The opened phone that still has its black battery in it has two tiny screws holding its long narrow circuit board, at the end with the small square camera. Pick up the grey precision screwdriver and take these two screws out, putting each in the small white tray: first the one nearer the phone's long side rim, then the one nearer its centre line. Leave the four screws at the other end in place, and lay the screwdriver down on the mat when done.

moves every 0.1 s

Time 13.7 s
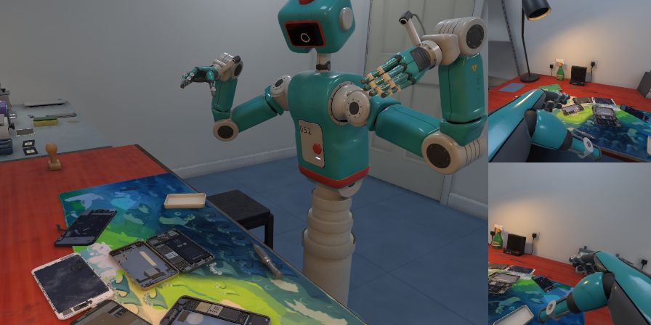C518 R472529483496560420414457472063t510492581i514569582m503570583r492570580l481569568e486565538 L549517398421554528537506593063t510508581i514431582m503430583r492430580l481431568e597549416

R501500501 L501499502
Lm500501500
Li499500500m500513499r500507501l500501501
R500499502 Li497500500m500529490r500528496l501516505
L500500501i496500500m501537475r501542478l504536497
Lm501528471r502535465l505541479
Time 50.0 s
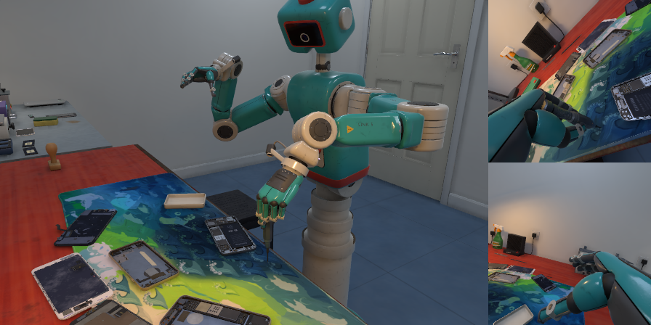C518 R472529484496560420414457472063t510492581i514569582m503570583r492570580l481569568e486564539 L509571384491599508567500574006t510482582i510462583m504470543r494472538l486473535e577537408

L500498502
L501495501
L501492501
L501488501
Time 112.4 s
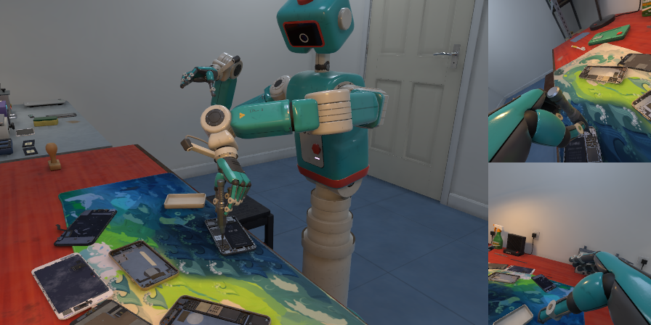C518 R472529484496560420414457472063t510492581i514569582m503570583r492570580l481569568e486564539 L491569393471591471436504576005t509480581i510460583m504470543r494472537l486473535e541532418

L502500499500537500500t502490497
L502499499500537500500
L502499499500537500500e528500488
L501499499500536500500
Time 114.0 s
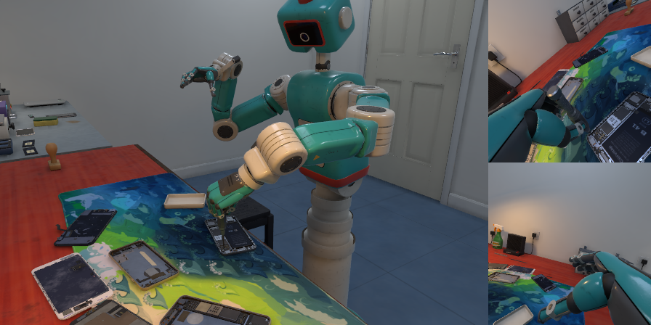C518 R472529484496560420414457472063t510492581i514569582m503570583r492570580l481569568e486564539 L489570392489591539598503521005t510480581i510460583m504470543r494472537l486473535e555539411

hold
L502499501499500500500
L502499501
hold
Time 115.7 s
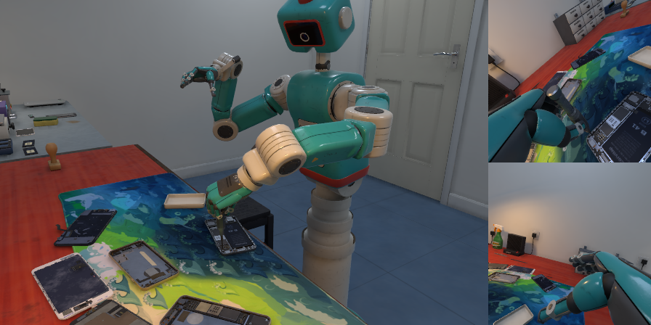C518 R472529484496560420414457472063t510492581i514569582m503570583r492570580l481569568e486564539 L489570392488591539598504520005t510480581i510460583m504470543r494472537l486473535e555540411

hold
L501501502
hold
hold
hold
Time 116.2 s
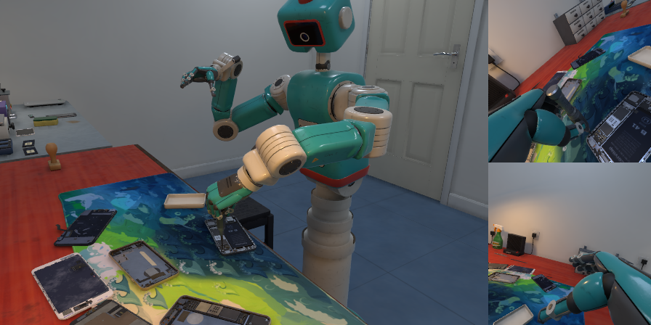C518 R472529484496560420414457472063t510492581i514569582m503570583r492570580l481569568e486564539 L489571392488591539598504520005t510480582i510460583m504470543r494472537l486473535e555540411

L502501502501493500500
L503500502501485500500
L503500501500481501500e518493495
L503500501499480501500
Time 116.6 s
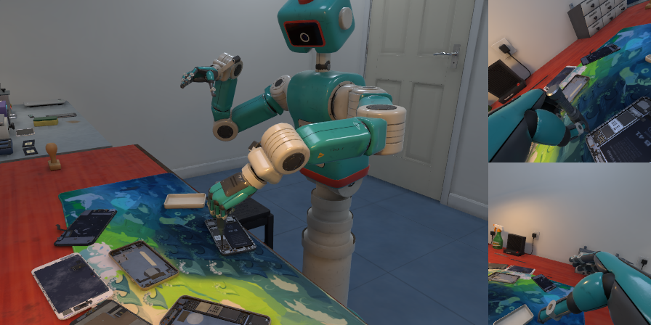C518 R472529484496560420414457472063t510492581i514569582m503570583r492570580l481569568e486564539 L489571392482591537593504536005t510480582i510460583m504470543r494472537l486473535e560538409

L503500502500480500500
L502500502500480500500
L502500502500480501500
L502500502500481501500
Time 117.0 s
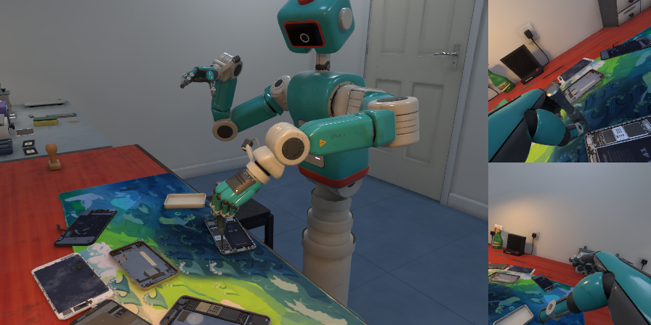C518 R472529484496560420414457472063t510492581i514569582m503570583r492570580l481569568e485564539 L490571392470591529577505564005t510480582i510460583m504470543r494472537l486473535e565535409

L502500502500481500500
L503500501500480500500
L503500501500480501500
L502500502499480500500
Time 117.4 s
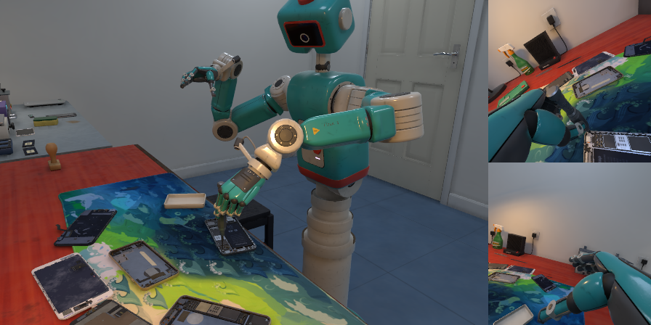C518 R472529484496560420414457472063t510492581i514569582m503570583r492570580l481569568e485564539 L490571392463591519556505583005t510480582i510460583m504470543r494472537l486473535e567533409

L501500502499481500500
L501500502500481500500
L502500502500480500500
L502500503500480500500
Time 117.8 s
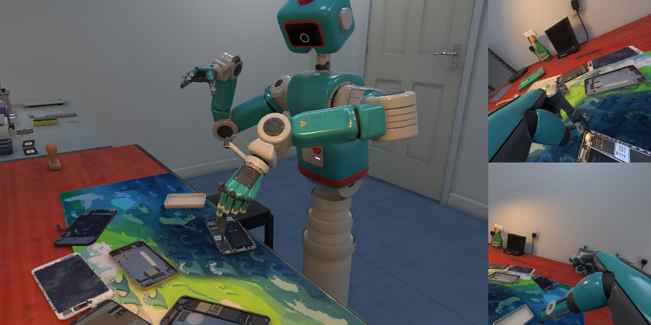C518 R472529484496560420414457472063t510492581i514569582m503570583r492570580l481569568e486564539 L490571392460591508530505595005t510480582i510460583m504470543r494472537l486473535e565533409

L502500502499481500500
L501500502499481500500e485496504
L501500502500481500500
L501500502500481500500
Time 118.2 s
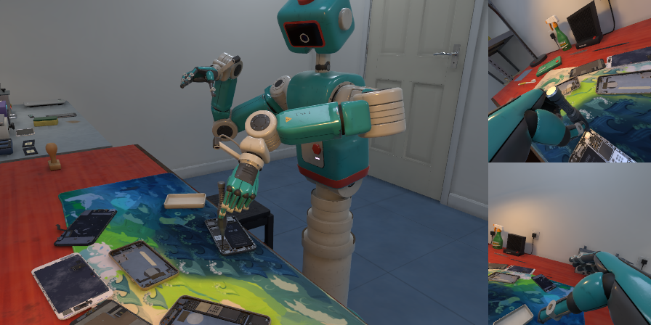C518 R472529484496560420414457472063t510492581i514569582m503570583r492570580l481569568e485564539 L491571392459591496503506600005t510480582i510460583m504470543r494472537l486473535e560531410

L502500502500480500500
L502500502500480500500
L501500502500481500500
L501500501500481500500
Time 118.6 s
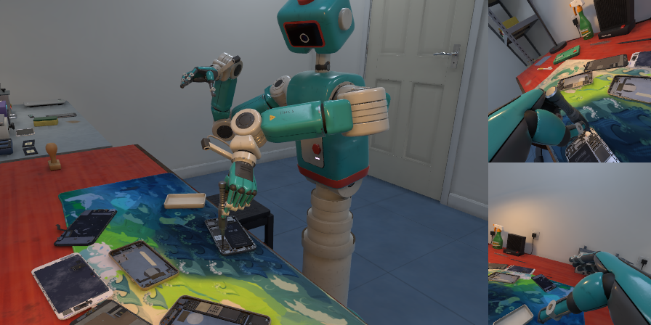C518 R472529484496560420414457472063t510492581i514569582m503570583r492570580l481569568e485564539 L491571392462591485475506597005t510480582i510460583m504470543r494472537l486473535e553531412

L501500501500481500500
L501500502500481500500
L501500502500481500500e479500510
L501500501500481500500
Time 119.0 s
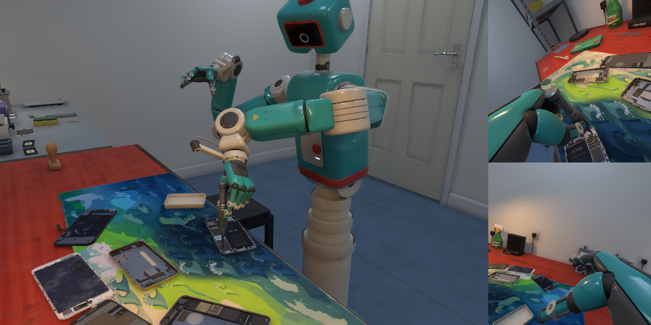C518 R472529484496560420414457472063t510492581i514569582m503570583r492570580l481569568e485564539 L491571392468591475449506586005t510480582i510460583m504470543r494472537l486473535e546531415

L501500501500481500500
L501500502500480500500
L501500502500480500500
L501500501500481500500
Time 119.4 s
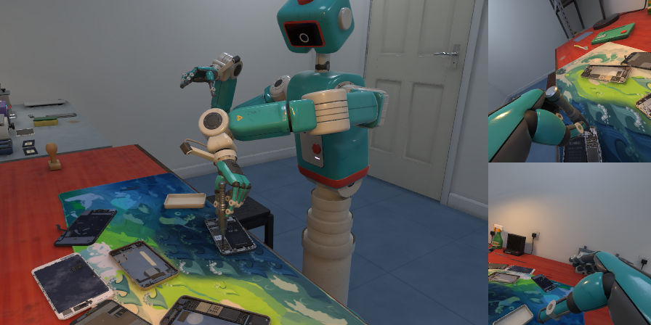C518 R472529484496560420414457472063t510492581i514569582m503570583r492570580l481569568e486564539 L491571393476591467426506568005t510480582i510460583m504470543r494472537l486473535e539533420

L501500501500481500500
L502500501500482500500
L502500501500489500500
hold
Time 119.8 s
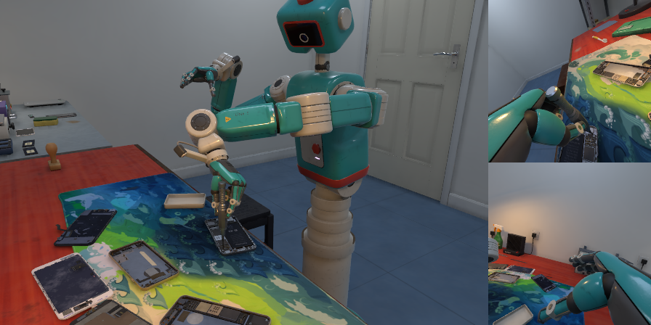C518 R472529484496560420414457472063t510492581i514569582m503570583r492570580l481569568e486564539 L491571393484591463414506551005t510480582i510460583m504470543r494472537l486473535e532535425

hold
hold
L503498500
L503496500500502500500
L502496500499515500500
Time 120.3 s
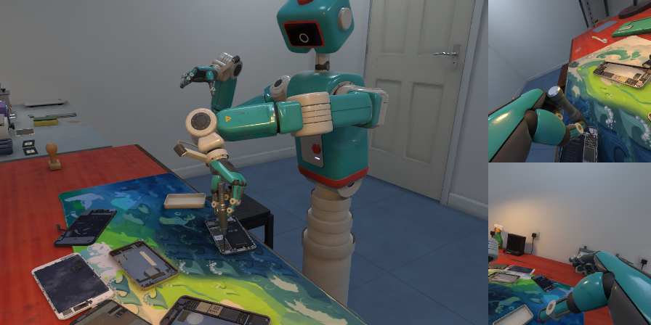C518 R472529484496560420414457472063t510492581i514569582m503570583r492570580l481569568e486564539 L491570393484591463415506552005t509481582i510460583m504470543r494472537l486473535e532535425

L503497500499528500500e525491479
L504498500500535500500
L503499500501537500500
L502499500501537500500
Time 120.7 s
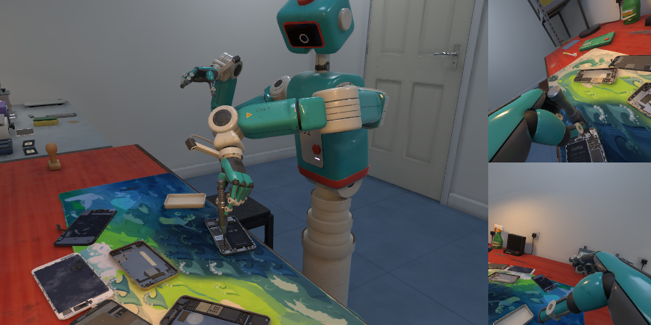C518 R472529484496560420414457472063t510492581i514569582m503570583r492570580l481569568e485564539 L491569393468591474447506585005t509481582i510460583m504470543r494472537l486473535e545531416

L502499499500536500500e531498486
L502499499500536500500
L501500499500536500500
L501500499500537501500e524503493
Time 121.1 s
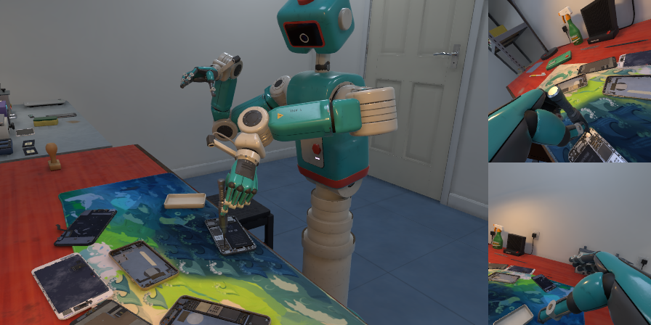C518 R472529484496560420414457472063t510492581i514569582m503570583r492570580l481569568e485564539 L491569393460591494498506600005t509481582i510460583m504470543r494472537l486473535e558531410

L501500499500537500500
L501500499501536500500
L500500499501536500500
L499500500500537500500t502490497
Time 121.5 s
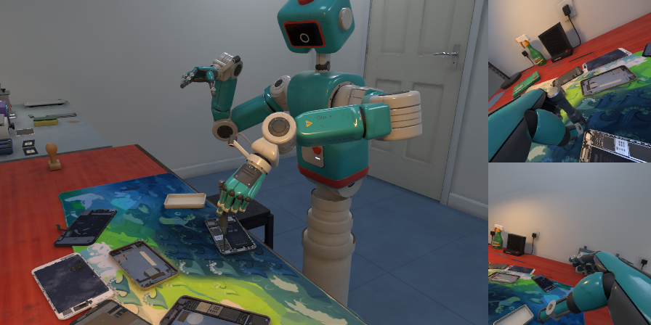C518 R472529484496560420414457472063t510492581i514569582m503570583r492570580l481569568e486564539 L491570392462591516549505587005t509481582i510460583m504470543r494472537l486473535e567532409

L499499500500537500500
L499499499500537500500
L499499499499537500500
L498500501500537500500
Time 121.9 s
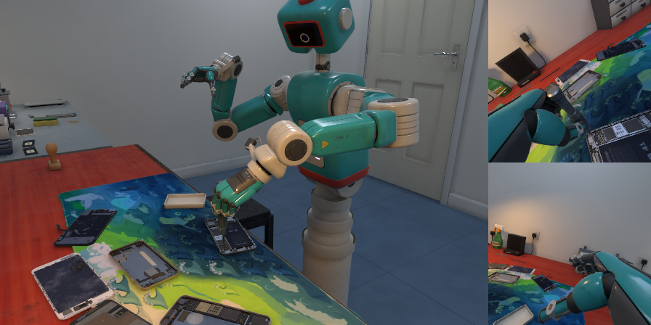C518 R472529484496560420414457472063t510492581i514569582m503570583r492570580l481569568e485564539 L490570392476591533586505551005t510480582i510460583m504470543r494472537l486473535e565536409

L498500502500535500500
L499500503500523501500
hold
hold
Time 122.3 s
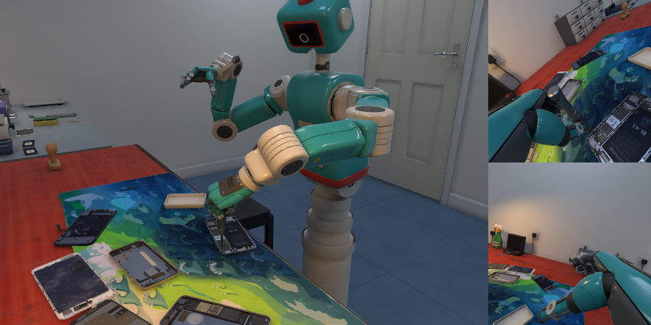C518 R472529484496560420414457472063t510492581i514569582m503570583r492570580l481569568e485564539 L489570392487591540598505520005t510480582i510460583m504470543r494472537l486473535e556539411

hold
L502499502500500500500
hold
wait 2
L501500503
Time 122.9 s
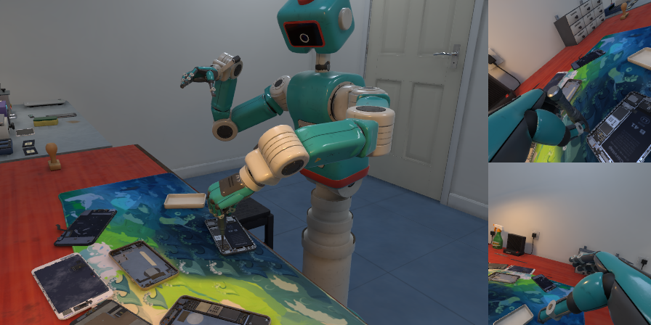C518 R472529484496560420414457472063t510492581i514569582m503570583r492570580l481569568e485564539 L490570392487591540598505520005t510480582i510460583m504470543r494472537l486473535e556539411

L501501503
L502502502
hold
hold
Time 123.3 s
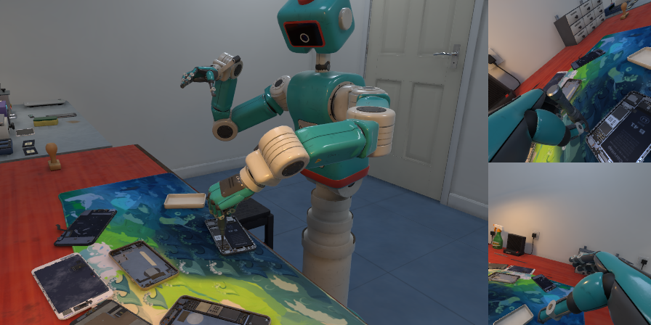C518 R472529484496560420414457472063t510492581i514569582m503570583r492570580l481569568e486564539 L490571392487591540598505520005t511480582i510460583m504470543r494472537l486473535e556539411

hold
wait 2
L502501502500493500500
L502501502500485500500
L502500502500481500500e517492497
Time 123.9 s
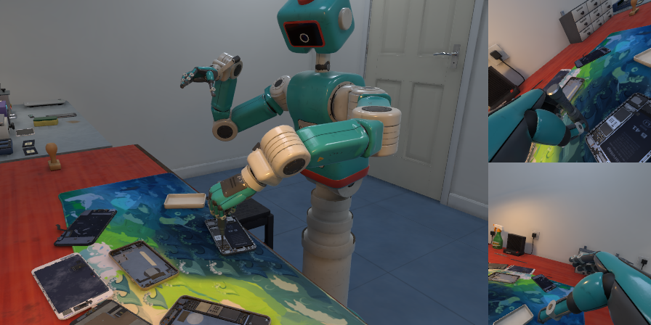C518 R472529484496560420414457472063t510492581i514569582m503570583r492570580l481569568e486564539 L490571392483591538595505530005t511480582i510460583m504470543r494472537l486473535e559539410

L502500502500480500500
L502500502500480500500
L502500502500480500500
L502500502500480500500
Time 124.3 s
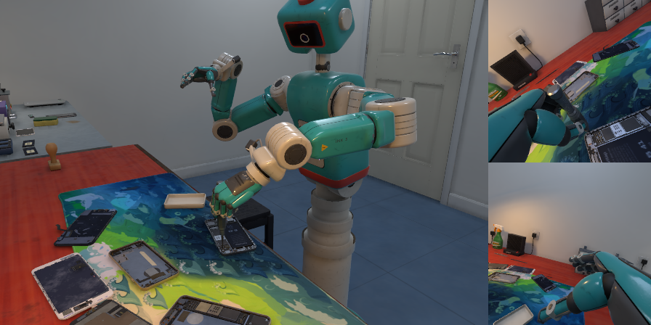C518 R472529484496560420414457472063t510492581i514569582m503570583r492570580l481569568e485564539 L490571392473591532583505556005t511480582i510460583m504470543r494472537l486473535e565535409

L502500502500481501500t499491497
L502500502500481501500
L502500502500480500500
L502500502500480500500
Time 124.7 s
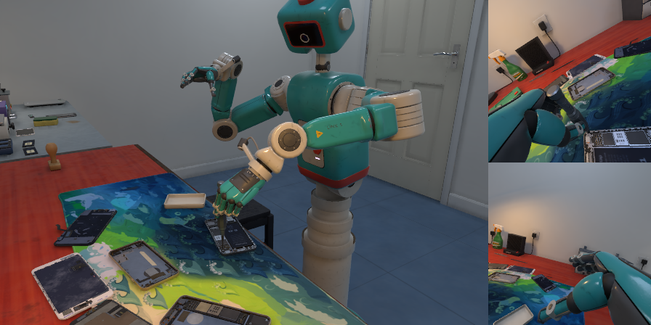C518 R472529484496560420414457472063t510492581i514569582m503570583r492570580l481569568e485564539 L490571392465591523564505577005t510480582i510460583m504470543r494472537l486473535e567532409

L502500502500481500500
L502500501500481500500
L501500501500480500500
L501500502500480500500
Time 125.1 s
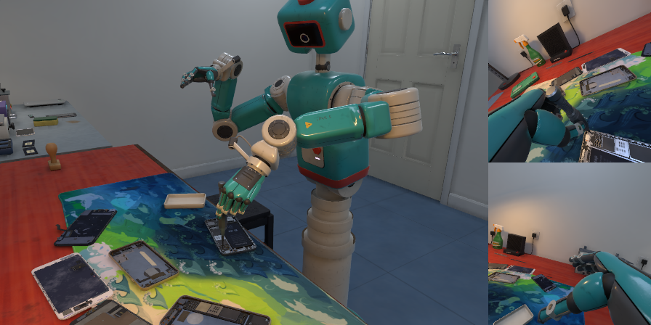C518 R472529484496560420414457472063t510492581i514569582m503570583r492570580l481569568e485564539 L490571392460591512540505591005t509480582i510460583m504470543r494472537l486473535e565531409

L501500503501481501500e488497502
L501501502501481501500
L502501502500480500500
L501500502500480500500
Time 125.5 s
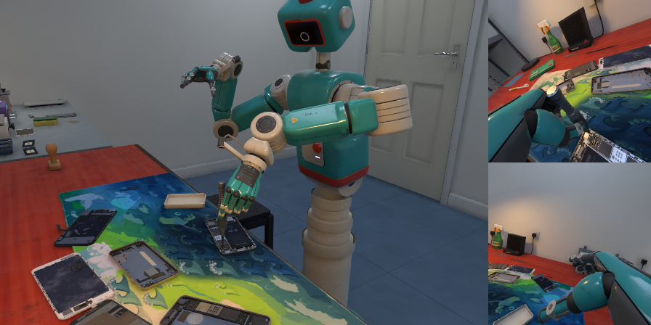C518 R472529484496560420414457472063t510492581i514569582m503570583r492570580l481569568e486564539 L491571392458591501513505599005t509480582i510460583m504470543r494472537l486473535e561530410

L501500502500481500500
L501500502500481500500
L501500502500481500500e480497507
L501500502500480500500
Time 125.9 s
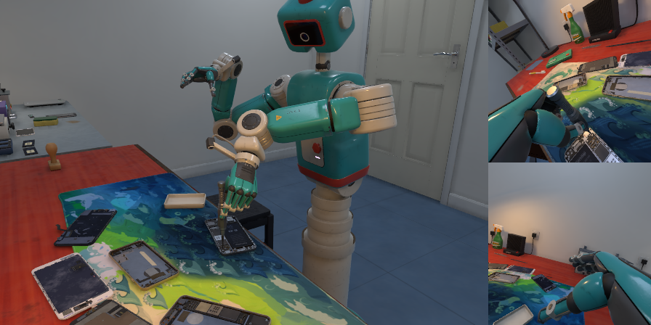C518 R472529484496560420414457472063t510492581i514569582m503570583r492570580l481569568e486564539 L491571393459591489485505599005t509480582i510460583m504470543r494472537l486473535e555529412

L501500501500480500500t502491497
L501500501500481500500
L501500502500481500500
L501500502500481500500
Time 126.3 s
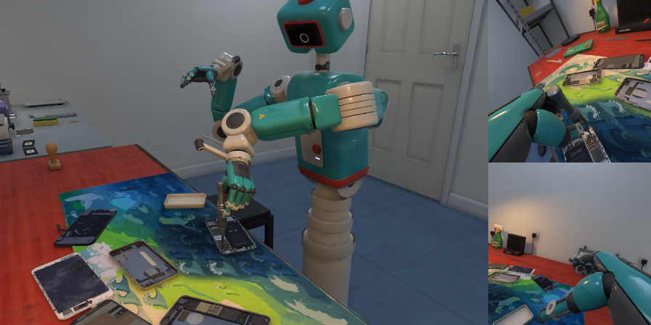C518 R472529484496560420414457472063t510492581i514569582m503570583r492570580l481569568e485564539 L491571393463590478458505590005t510480581i510460583m504470543r494472537l486473535e548530415

L501500502500481500500
L501500502500481500500
L501500501500481500500
L501500501500481500500
